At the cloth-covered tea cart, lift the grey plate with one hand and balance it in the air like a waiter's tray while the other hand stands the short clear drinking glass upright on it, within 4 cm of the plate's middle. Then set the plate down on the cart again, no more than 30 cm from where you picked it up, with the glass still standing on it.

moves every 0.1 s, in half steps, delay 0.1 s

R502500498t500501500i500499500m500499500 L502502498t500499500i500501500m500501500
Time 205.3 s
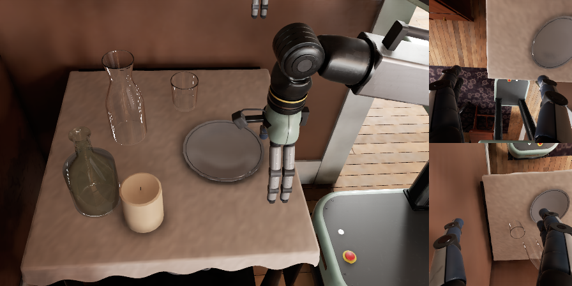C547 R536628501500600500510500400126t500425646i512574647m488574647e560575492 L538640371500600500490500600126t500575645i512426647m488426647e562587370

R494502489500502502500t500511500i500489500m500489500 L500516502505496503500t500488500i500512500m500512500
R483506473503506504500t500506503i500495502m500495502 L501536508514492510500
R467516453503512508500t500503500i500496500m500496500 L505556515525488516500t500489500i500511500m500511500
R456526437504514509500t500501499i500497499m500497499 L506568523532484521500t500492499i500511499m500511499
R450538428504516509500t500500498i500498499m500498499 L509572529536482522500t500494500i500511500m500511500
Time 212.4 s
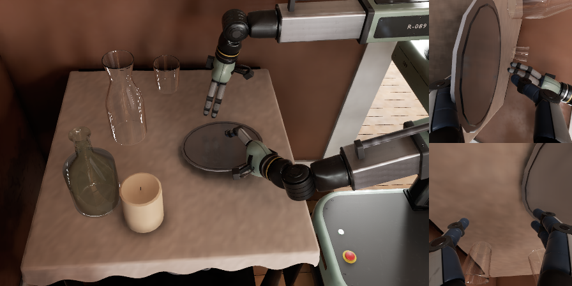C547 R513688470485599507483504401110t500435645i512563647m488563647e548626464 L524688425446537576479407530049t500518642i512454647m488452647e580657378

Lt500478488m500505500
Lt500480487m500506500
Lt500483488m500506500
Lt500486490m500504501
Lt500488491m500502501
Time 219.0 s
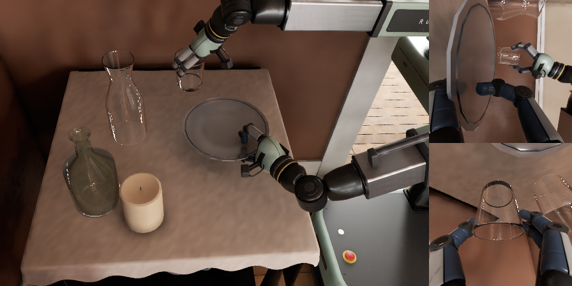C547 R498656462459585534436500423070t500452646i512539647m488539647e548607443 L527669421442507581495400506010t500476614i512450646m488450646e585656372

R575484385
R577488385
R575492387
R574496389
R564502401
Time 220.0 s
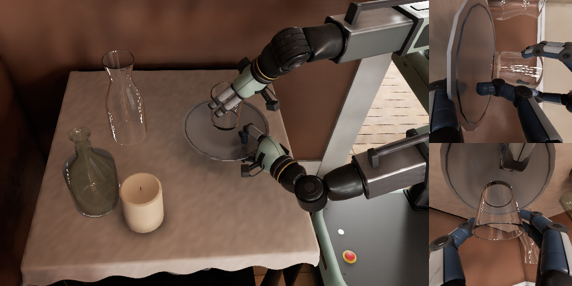C547 R520656429459585534436500423070t500452646i512539647m488539647e567607416 L527669421442507581495400506010t500476614i512450646m488450646e585656372

R502518498
R502516498
hold
hold
R502504498
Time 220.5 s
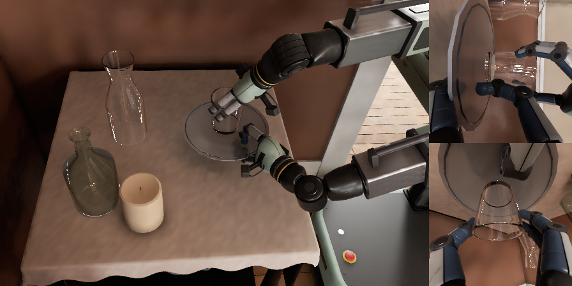C547 R520659429459585534436500423070t500452646i512539647m488539647e567609416 L527669420442508581495400506010t500475614i512449646m488449646e585656372

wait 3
Rt500511500i500492500m500491499
Rt500504500i500497500m500497500
R502500498t500499500i500501500m500501500
R502498498t500497500i500503500m500503500
R502494498t500495500i500505500m500505500
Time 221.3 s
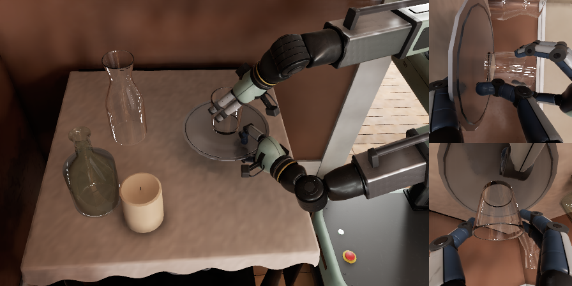C547 R520659429459585534436500423073t500450645i512540647m488541647e567609416 L527669421442508581495400506010t500476614i512449646m488449646e585656372

R502490498t500484499i500521499m500521499
R502482498t500485500i500522500m500522500
R502470500t500489500
R504444501m500507499
R509416504
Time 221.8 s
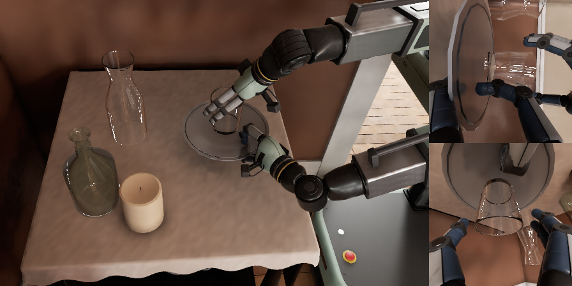C547 R520654429459585534436500423111t500434645i512563647m488563647e567605416 L527669421442508581495400506010t500476614i512449646m488449646e585656372

R523394514
R541384525t500501500
R563392544
R581408557
R595432566
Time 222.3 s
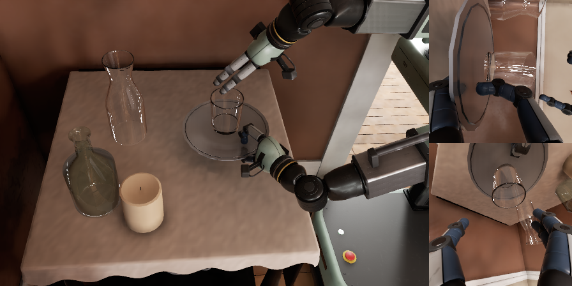C547 R528633435459585533437500423110t500435646i512563647m488563646e575588422 L527669421442508581495400506011t500476615i512449646m488449646e585656372

R602454569
R593476563
R578488551
R550496532
R527500515
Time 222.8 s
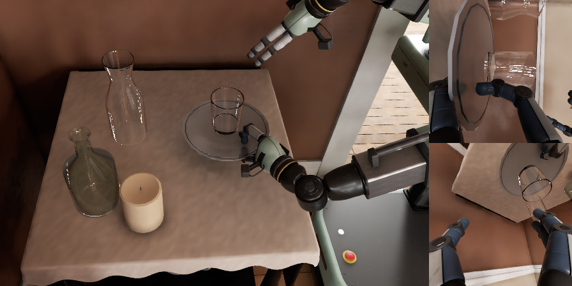C547 R545627447459585533437499423110t500435646i512563647m488563646e592584433 L527669421442508581495400506010t500476614i512449646m488449646e585656372

hold
hold
hold
hold
L502510498
L502522498
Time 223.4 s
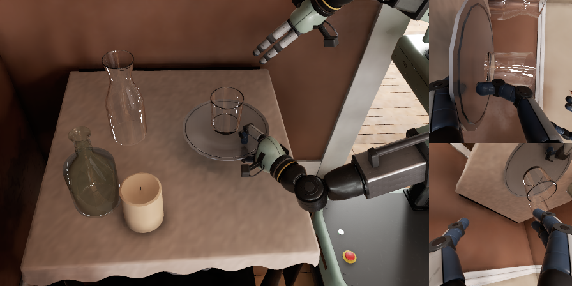C547 R546627448459585534436500423110t500435646i512563647m488563646e593584433 L527669421442508581495400506011t500476615i512449646m488449646e585656372

L502538498
L500550500
L500556500
L500554500500500502500
L500548500496500499500
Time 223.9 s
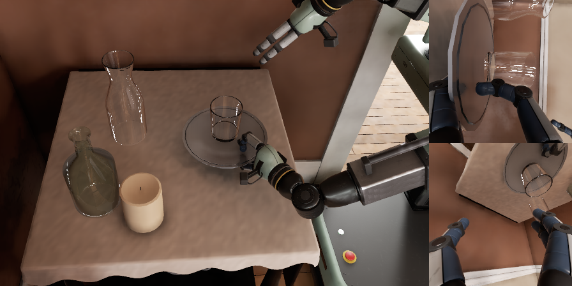C547 R546627448459585534436500423110t500435646i512563647m488563646e593584433 L527678421442507581495400506010t500476614i512449646m488449646e585664372

L498542502491500494500
L497534505486500490500
L495528507484500489500
L495518505486500490500i500507500m500507500
L496512503488500492500i500512500m500512501
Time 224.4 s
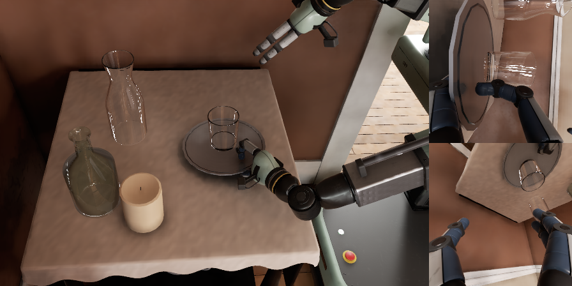C547 R546627448459585534436500423110t500435646i512563647m488563646e593584433 L526685422443518580489402515011t500476614i512448646m488448646e583665373

L498506500i500516500m500516500
Li500516500m500516500
L500504498
hold
hold
Lt500513517i500498500m500498501
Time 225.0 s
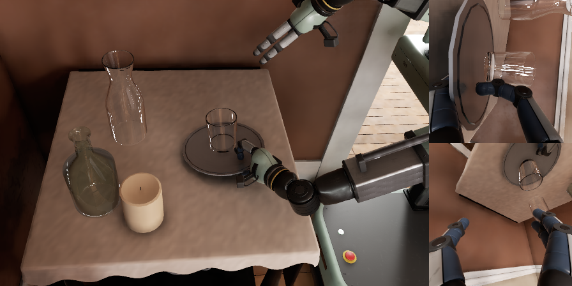C547 R546627448459585534436500423110t500435646i512563647m488563646e593584433 L526686422444523579487403518010t500476614i512448646m488449646e583663374

R500502498 Lt500514518m500497501
Lt500515518i500496500m500496501
Lt500510509
Lt500501501
Lt500497499m500500499
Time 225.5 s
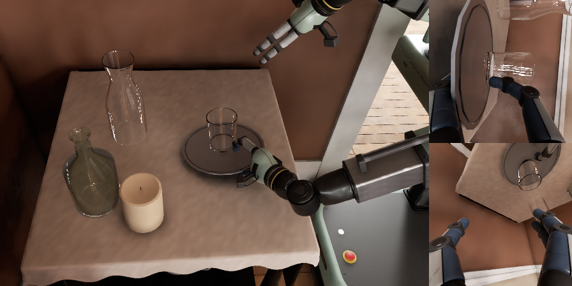C547 R546627448459585534436500423110t500435646i512563647m488563646e593584433 L526686422443522580487402518028t500491634i512446647m488446648e583663374

Lt500496497i500500499m500501498
L500504498
hold
hold
L503504495493500495500
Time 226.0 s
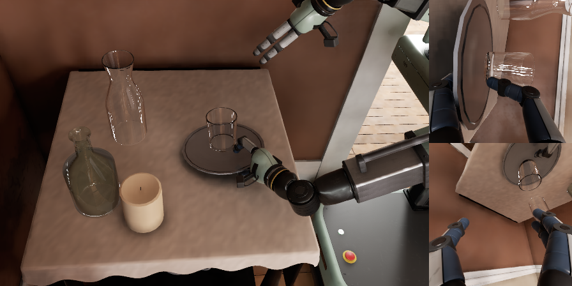C547 R546627448459585534436500423110t500435646i512563647m488563646e593584433 L526686422443522579487402518023t500487631i512447646m488447646e583663374

L504504491486500490500
L510504486479500485500
L513504481474500482500
L514504477470500479500t500500503i500500501m500500501
L516504477467500477500m500501502
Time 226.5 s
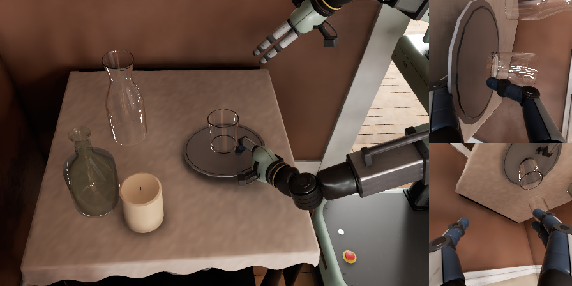C547 R546627448459585534436500423110t500435646i512563647m488563646e593584433 L527687420446537576479407530024t500487631i512446646m488446646e584656374

L518504474467500475500i500503502m500503503
L519504472469498477500t500502503i500505501m500506502
L522506466476498482500t500502503i500505500m500507501
L527504459t500502503i500501499m500507499
L525504461i500499498m500502498
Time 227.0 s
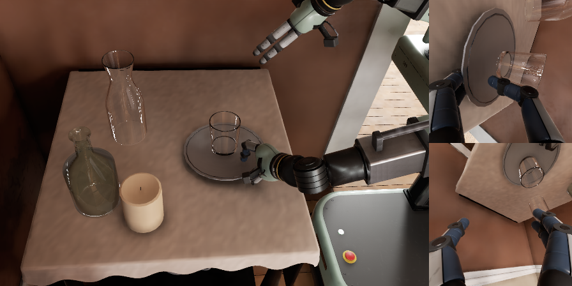C547 R546627448459585534436500423110t500435646i512563647m488563646e593584433 L531688414452557567467418546023t500489636i512450647m488450648e585647374

L519502472i500497498m500498497
Li500497499m500495496
Li500499500m500495497
Li500500501m500498499
Lt500499499m500500502
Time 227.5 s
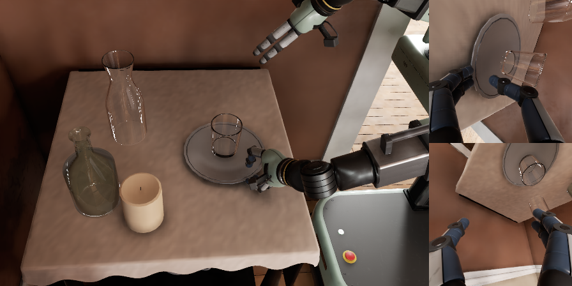C547 R546627448459585534436500423110t500435646i512563647m488563646e593584433 L534688411452558566466419547027t500490637i512447646m488444644e587647372

L506500491t500497496m500502503
L513500479502502502500m500503502
L520498466t500498496
L525498459t500498496
L524498465t500498496
Lt500498496
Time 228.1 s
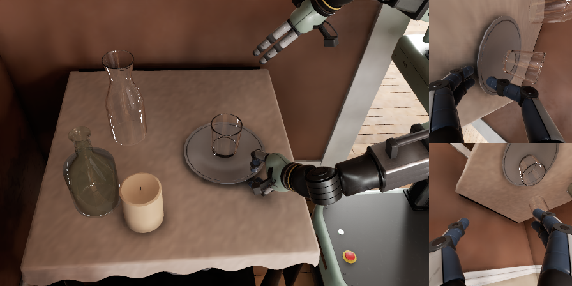C547 R546627448459585534436500423110t500435646i512563647m488563646e593584433 L537687407452557567467418546022t500486631i512447647m488447646e590646367

Lt500498497
hold
Lt500499497
Lt500499497
L503498493t500523512i500518500m500519500
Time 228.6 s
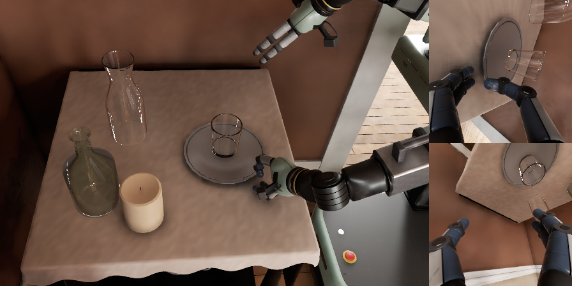C547 R546627448459585534436500423110t500435646i512563647m488563646e593584433 L538687405452557567467418546020t500483626i512447647m488447646e591646366

L513484479t500559519i500506500m500507500
L524464463t500567519i500492500m500492500
L536442449t500555511i500474500m500474500
L540426442t500544501i500476500m500475500
L539418444t500527499i500485500m500485500
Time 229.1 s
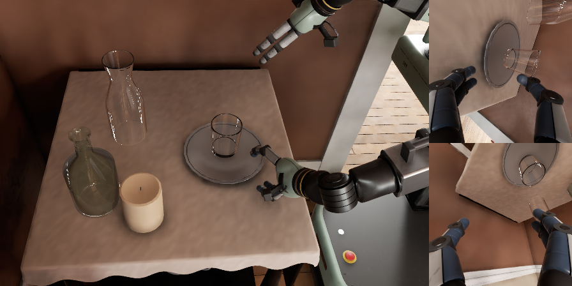C547 R546627448459585534436500423110t500435646i512563647m488563646e593584433 L542681400452557567467418547094t500551648i512439648m488440647e595640361

L534420449i500491499m500491499
L527428461t500508498
L521442470t500504499
L513464481500500500500
Lm500499500
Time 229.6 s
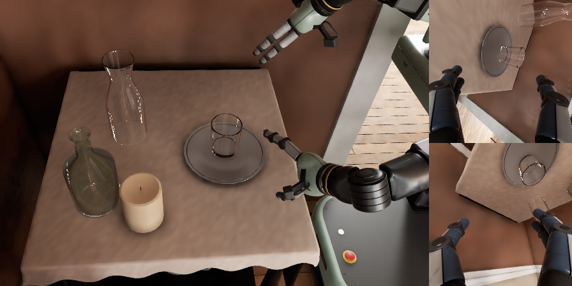C547 R546627448459585534436500423110t500435646i512563647m488563646e593584433 L548666391452557567467418547126t500574646i512426647m488427646e601629356

hold
hold
hold
hold
hold
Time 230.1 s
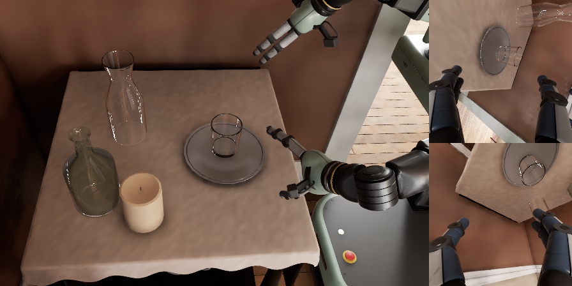C547 R546627448459585534436500423110t500435646i512563647m488563646e593584433 L549664391452557567467418547126t500575646i512426647m488426646e601628356

hold
hold
hold
hold
hold
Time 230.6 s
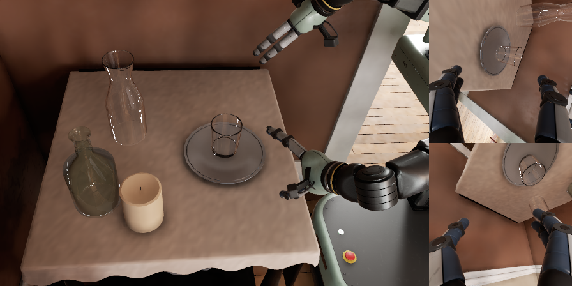C547 R546627448459585534436500423110t500435646i512563647m488563646e593584433 L549664391452557567467418547126t500575646i512426647m488426646e601628356

hold
hold
hold
hold
hold
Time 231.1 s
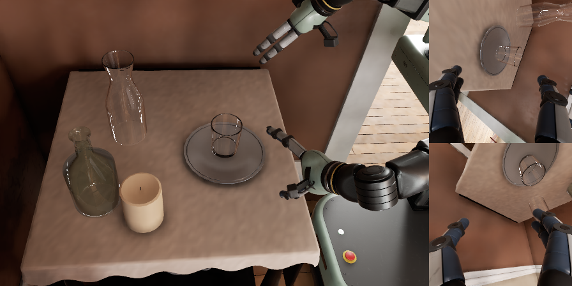C547 R546627448459585534436500423110t500435646i512563647m488563646e593584433 L549664391452557567467418547126t500575646i512426647m488426646e601628356

hold
hold
hold
hold
hold
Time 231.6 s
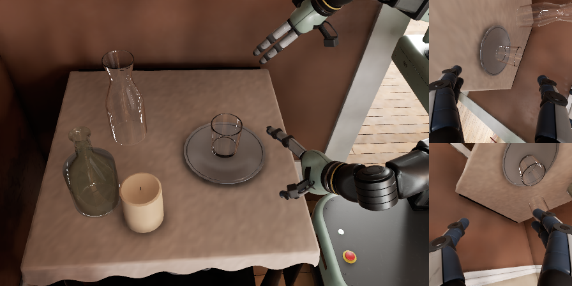C547 R546627448459585534436500423110t500435646i512563647m488563646e593584433 L549664391452557567467418547126t500575646i512426647m488426646e601628356

done
